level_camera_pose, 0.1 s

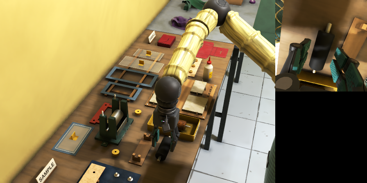R 98 876 926, 0 100 -1, -93 0 36, 56. Camera 931, 0 58 82, 100 0 0
R525719482500600499407500536056

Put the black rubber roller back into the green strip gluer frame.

R525725481500600499407500536056
